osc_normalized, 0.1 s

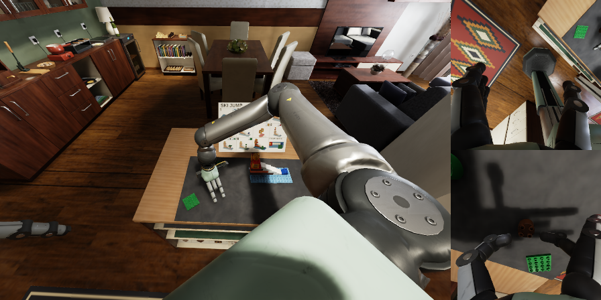R 488 -187 43, 1 1 -100, -100 5 -1, 43, tips 0 -31 129, 23 100 132, 0 30 131, -23 103 129. L 351 251 417, 0 -1 -100, 0 -100 1, 126, tips 0 76 145, 23 -74 147, 0 -74 147, -23 -74 147. Base. Head -33 48. Camera 121 -42 725, 56 -36 -74, -54 -84 0

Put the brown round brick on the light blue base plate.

[0.002, 0.002, -0.038, -0.002, -0.001, 0.006, 0.41, 0.000, 0.020, 0.000, 0.000, 0.000, 0.000, 0.000, -0.019, 0.000, 0.000, 0.000, 0.000, 0.000, 0.000, 0.000, 0.000, 0.000, 0.000, -1.00, 0.000, 0.000, 0.000, 0.000, 0.000, 0.000, 0.000, 0.000, 0.000, 0.000, 0.000, 0.000, 0.000, 0.000, 0.000, 0.000, 0.000]
